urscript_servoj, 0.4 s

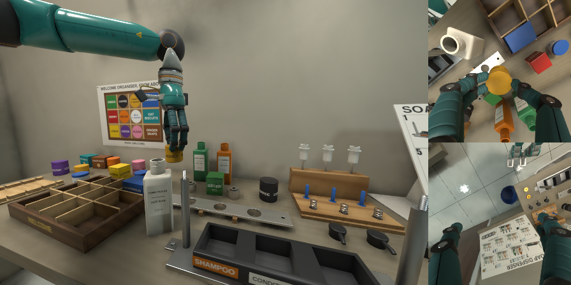R joints 136 69 -92 67 118 -115 -61, 476 -305 427, 0 1 -100, 0 100 1, 126, tips 0 -75 146, 12 74 147, -12 74 147. L joints 90 98 -72 114 -76 87 110, 396 384 164, 1 1 -100, 29 96 1, 36, tips 0 27 145, 12 -26 146, -12 -27 146. Torso joints 470. Base. Head 40 8. Camera 178 60 220, 76 64 -14, 64 -77 0
servoj([2.3776, 1.2122, -1.6001, 1.1665, 2.0630, -2.0039, -1.0579]) # right
rq_move(0) # right
set_thumb([0.000, -0.075, 0.146]) # right
set_index([0.012, 0.074, 0.147]) # right
set_middle([-0.012, 0.074, 0.147]) # right
servoj([1.5690, 1.7147, -1.2524, 1.9815, -1.3238, 1.5264, 1.9148]) # left
rq_move(181) # left
set_thumb([0.000, 0.027, 0.145]) # left
set_index([0.012, -0.026, 0.146]) # left
set_middle([-0.012, -0.027, 0.146]) # left
set_torso([0.470])
set_base([0.000, 0.000, 0.0000])
set_head([0.6996, 0.1411])

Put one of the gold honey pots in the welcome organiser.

servoj([2.3775, 1.2117, -1.6005, 1.1659, 2.0619, -2.0039, -1.0585]) # right
servoj([1.4663, 1.9918, -1.2691, 2.0136, -1.2721, 1.4546, 1.2930]) # left
rq_move(211) # left
set_thumb([0.000, 0.008, 0.139]) # left
set_index([0.012, -0.011, 0.142]) # left
set_middle([-0.012, -0.012, 0.142]) # left
